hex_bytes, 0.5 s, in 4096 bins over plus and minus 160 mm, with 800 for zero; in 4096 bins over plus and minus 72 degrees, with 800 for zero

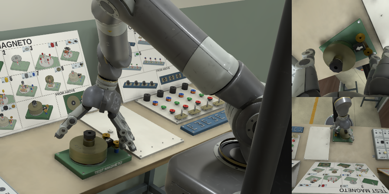R -84 716 1279, -17 99 -2, 98 17 11, 152, tips 0 -93 176, 30 125 157, 0 100 174, -30 124 157. Camera 778, 5 40 91, 99 -11 0

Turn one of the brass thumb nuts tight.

7FD70279E80080080109D80080080080080080080077A82C800800800
